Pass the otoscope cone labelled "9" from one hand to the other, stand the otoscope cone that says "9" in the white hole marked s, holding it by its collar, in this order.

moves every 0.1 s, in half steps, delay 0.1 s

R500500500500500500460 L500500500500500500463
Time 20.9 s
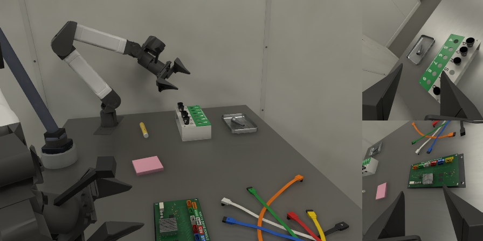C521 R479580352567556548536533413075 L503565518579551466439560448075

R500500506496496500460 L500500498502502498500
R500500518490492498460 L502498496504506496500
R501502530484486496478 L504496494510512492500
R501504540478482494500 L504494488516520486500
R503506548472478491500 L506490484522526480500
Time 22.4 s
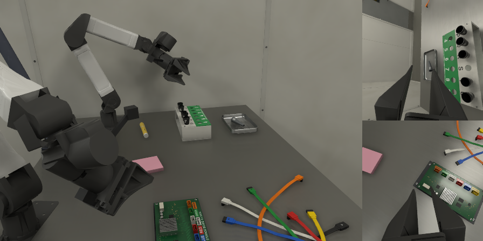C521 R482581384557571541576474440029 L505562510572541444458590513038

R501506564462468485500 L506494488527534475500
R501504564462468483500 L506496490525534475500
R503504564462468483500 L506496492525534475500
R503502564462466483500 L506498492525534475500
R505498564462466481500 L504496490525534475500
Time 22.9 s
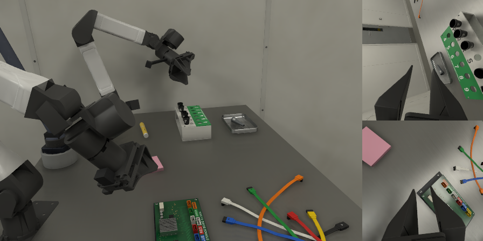C521 R483583398556576534583454468029 L507561508565540435482591538038

R507498566462468481500 L504498490525534475500
R507498566464468481500 L506498490523534474500
R506500568464468481500 L506500492523534474500
R506500568464468481500 L506500492523534473500
R506498568464468481500 L506498492523534473500
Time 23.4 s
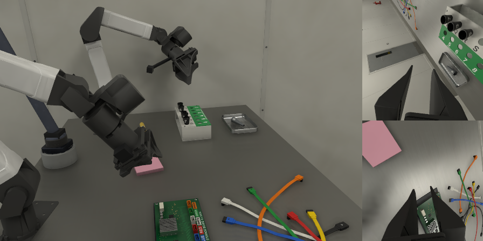C521 R484583412559577527579439501029 L508561506555540427511583554038

R506498568464468481500 L506498492523534473500
R506498568464468479500 L506500492523534474500
R506498570464468479500 L506502492523534474500
R506498570466468479500 L506500492523534473500
R506498570466470479500 L506500494523534473500
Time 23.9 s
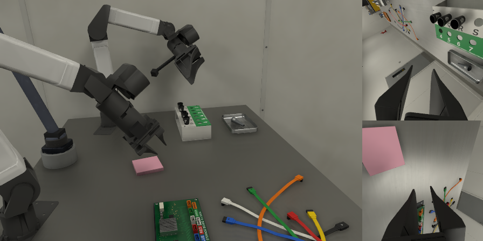C521 R486583426564574521566434535029 L509561505545543422541568561038

R506498570466470479500 L504500494523534473500
R506500570466470479500 L506502494523534474500
R508500572466470479500 L506502494523534474500
R508500572465470477500 L506502496523534474500
R508500574465470477500 L506502498523534473500
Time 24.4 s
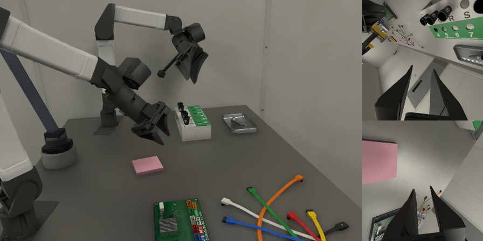C521 R488583441570569517546438564029 L510562503534548419567547557038

R506498574467470477500 L506502498523534473500
R506498576467470477500 L508502498523534473500
R506498578467470477500 L506502498523534474500
R508500578467470477500 L506502498523534474500
R506500578467470477500 L506502500523536474500
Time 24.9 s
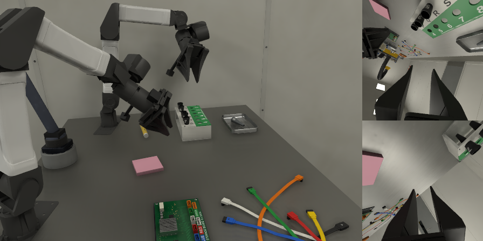C521 R490583457577562517520452585029 L511562503524556421587523543038

R506500578467470475500 L508502500523534474500
R506500578469472475500 L508500502521534476500
R506500580469472475500 L506500502518528480500
R506500582467472475500 L504500502514522486500
R506500582469472475500 L502500500508514492500
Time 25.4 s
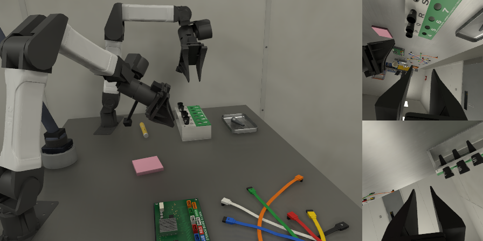C521 R491583473583552520494473596029 L512562503517563424597503524038

R506500578471474477500 L502500500
R506502568474476479500 L502502500502502498500
R505502558478480484500
R503502542484486488500
hold
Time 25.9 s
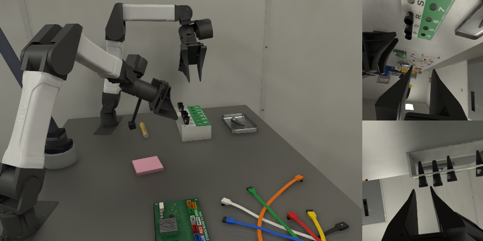C521 R493583486586545525476493597029 L513562503516564425598501521038

hold
hold
R498498516502498502500
R497496528506498504500
R509498534510498504500
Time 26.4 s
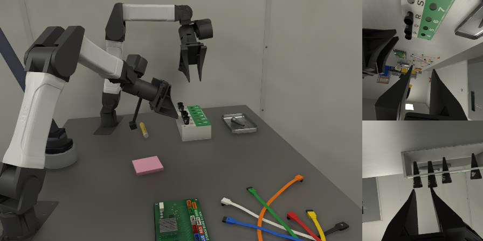C521 R493583489586544526474493596029 L513562503516564425598501521038

R521506532510500504500
R527518529
R532526519
R534528511500500500500
R530524507
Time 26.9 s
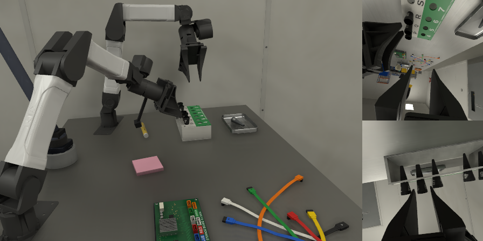C521 R498586494585545528474489596029 L513562503516564425598501521038

R520516504
hold
hold
hold
R504502504500500500497
hold
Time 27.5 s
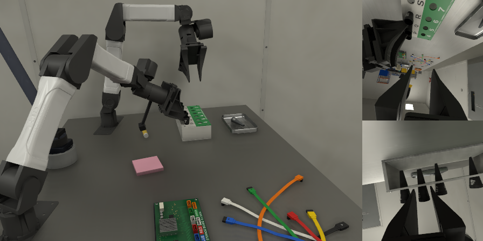C521 R500588494585545528474489596028 L513562503516564425598501521038

R506502500500500500497
hold
R502504502500500500497
hold
R504502498500500500497
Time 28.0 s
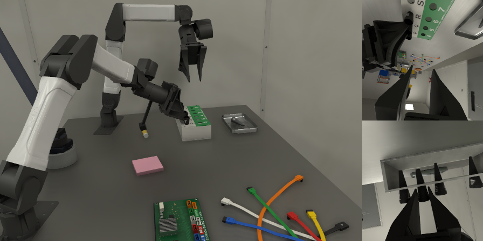C521 R500588495585544528474488596021 L513562503516564425598501521038

hold
hold
R500490502
R502472502
R504446498500498500500
R500424500502494500500
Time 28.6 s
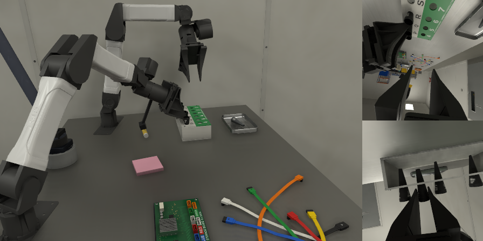C521 R501585494585545528474489596020 L513562503516564425598501521038

R502416496502482498500
R504424494502470496500
R504442488500462494500
R502462484500456494500
R502476482498454494500
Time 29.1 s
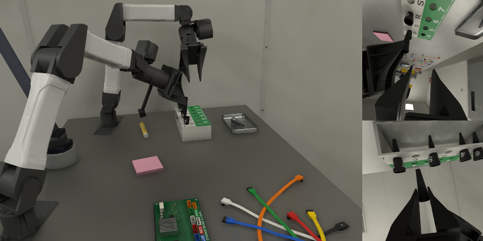C521 R501571493578542546454490588020 L513562503516564425598501521038

R502484482498452496500
R500486484498454496500
R500486484500454494500
R500486484500454494500
R500488482500454494500
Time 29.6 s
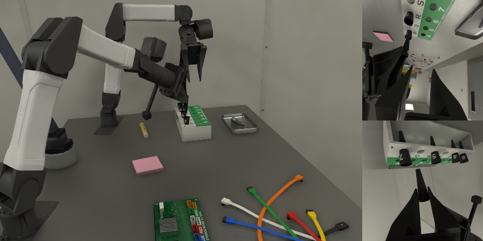C521 R501569490560541569426493567020 L513562503516564425598501521038

R502490482500454494500
R500490480500454494500
R500492480500452494500 L494500492500502500500
R500492480498452494500 L486500482500504500500
R500490482498454494500 L475498465496506500500
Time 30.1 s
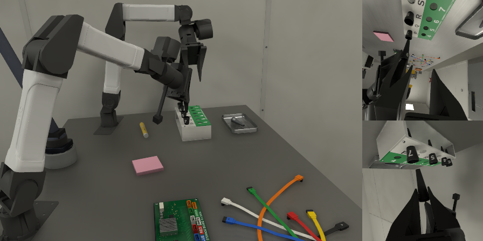C521 R501568486534539586408496538020 L512562502515564424598501520038

R502486484500454494500 L465494447494510498500
R502492482500454494500 L459492437492512498500
R502498480498454494500 L457492435492512498500
R500502480498456496500 L463496447
R500500482498458496500 L473498461496506500500
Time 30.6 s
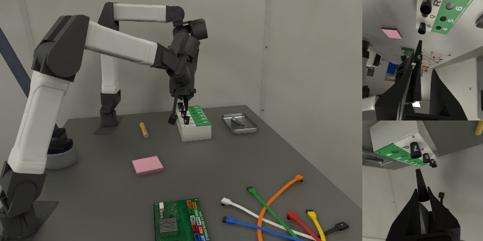C521 R502566482505538592400501505020 L504561491510560421599501513038

R502500486498466498500 L484498478
R502498490498476498500
hold
R500500496
R502502498500498500500
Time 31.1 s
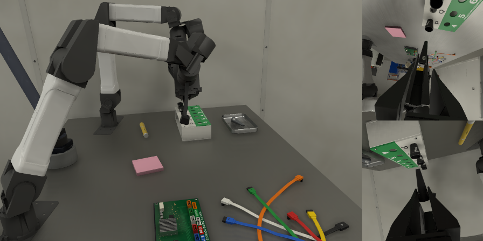C521 R501565481490539592401503488020 L502561488508560420599502512038

R502504498
L498498496498500498497
L500504488
L500514478496500496497
L503522468496498496500
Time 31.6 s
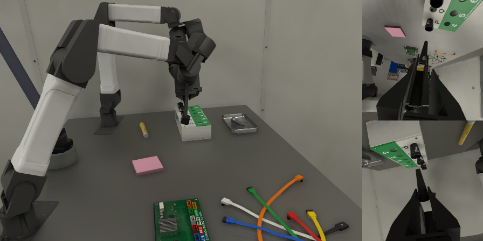C521 R502565481490539592401503488020 L502562487509559420599501512032

L505528464496498496500
L505524462498498496500
L505516468
L502508478
hold
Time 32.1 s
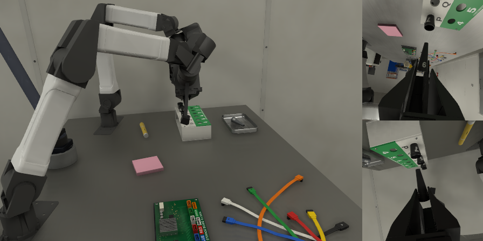C521 R502565481490539592401503488020 L503567480511557419599499513032

hold
L498500500
hold
L498502502496498500500
L500502506494498500497
L498502504494498500500
L500498504496498498497
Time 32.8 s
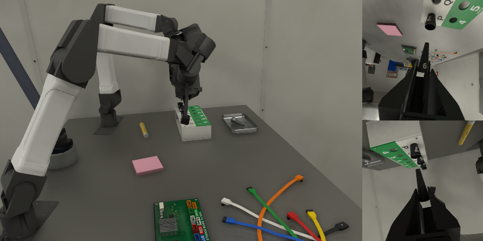C521 R502565481490539592401503488020 L503567480511556418599500513029

hold
L500498500498500500497
hold
L500498500498500500497
hold
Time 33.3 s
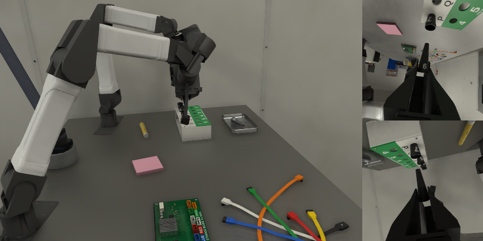C521 R501565481490539592401503488020 L503567480512555417599499514021

L500500500498500500497
hold
hold
hold
R502504498500500500520
hold
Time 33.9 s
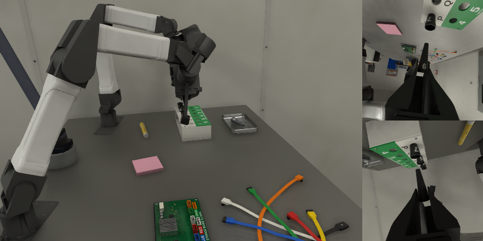C521 R501565480490539592401503488024 L503567480512555417599499514020

hold
hold
R502502492500500502535
R502500482
R505496462498500500500 L500500502500498500500
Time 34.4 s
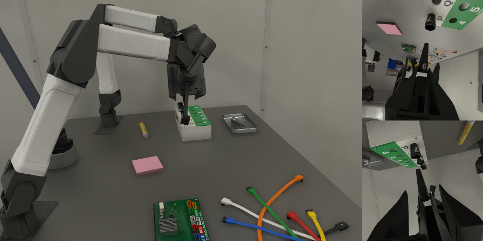C521 R502565480490539592401503488075 L503567480512555417599499514020

R507490436 L498500508500494500500
R510480418 L498500520500484502500
R512476408 L493502532500476502500
R510476418 L493502544500466502500
R505482438 L491502552500462502500
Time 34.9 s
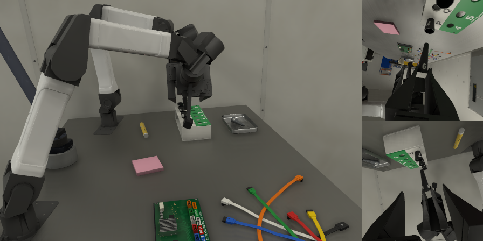C521 R504563464490540591401503488075 L502567485521555419597501526020

R501488460 L491504556500458502500
L489506558500456502500
R498498490 L489506560500456504500
L489508560500456504500
L491508558500458504500
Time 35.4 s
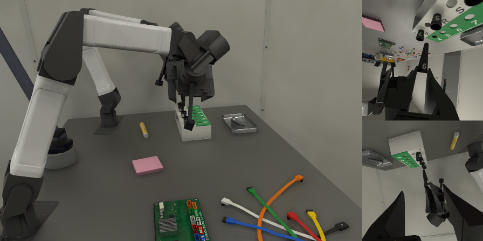C521 R505562459490540591401503488075 L501568497544556430584503555020

L491512554500460502500
L491514546500466502500
L493514536500474502500
L495510524500484502500
hold
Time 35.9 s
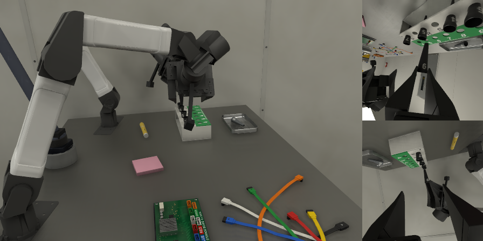C521 R505562459490540591401503488075 L499571506558557441569504572020

hold
hold
L502518508504496500500
L504536512506494502500
L504548510
L504546502504498502500
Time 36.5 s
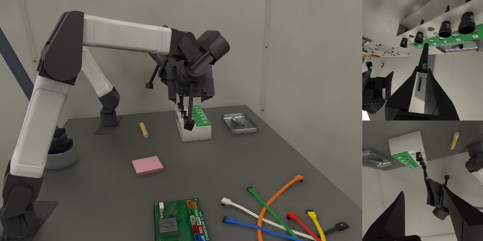C521 R505562459490540591401503488075 L499575507559558444567504574020

L504532500
L502518498
hold
hold
L500514502
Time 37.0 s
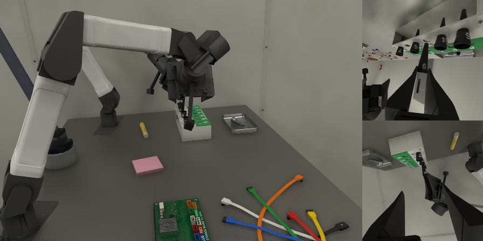C521 R505562459490540591401503488075 L500579507559559445567503574020

L500526502498500500500
L500538502
L500542502
L500542502
L500536500
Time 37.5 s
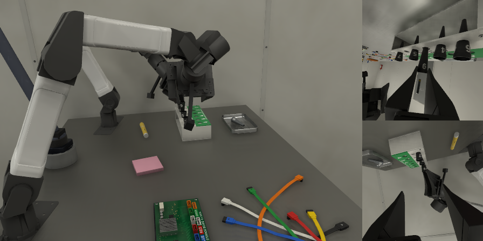C521 R505562459490540591401503488075 L500585508558559444567504574020

L500524500
hold
hold
L500504500
L500504500500500500509
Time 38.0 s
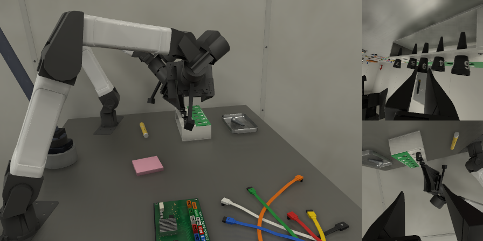C521 R505562459490540591401503488075 L500589508558559444567503574020

hold
hold
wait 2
L498494502
L494480506
L486454514
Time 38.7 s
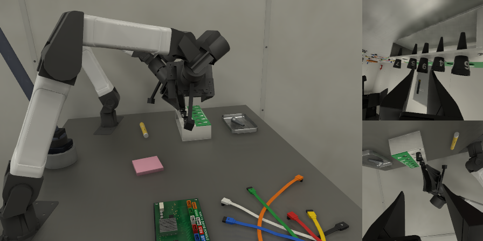C521 R505562459490540591401503488075 L499588508558559444567504574029

L482428522
L475412527
L469414527
L471430523
L478450516498500500500
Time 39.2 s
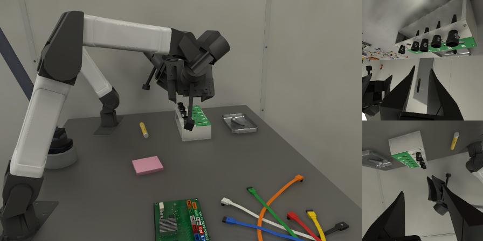C521 R505562459490540591401503488075 L494573513559559445567503574029

L488470510
hold
hold
hold
hold
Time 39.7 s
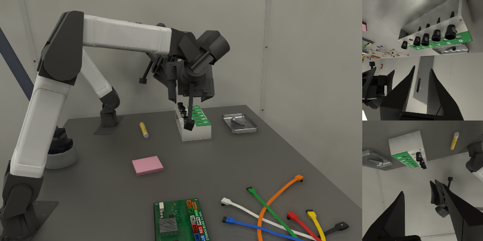C521 R505562459490540591401503488075 L492570515558559444567504574029

hold
hold
hold
hold
hold
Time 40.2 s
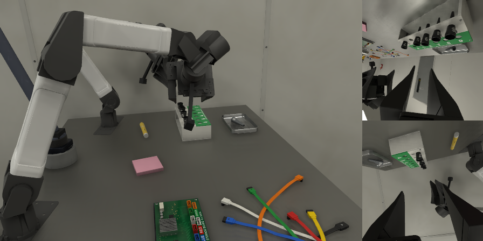C521 R505562459490540591401503488075 L492570515558559444567504574029

done
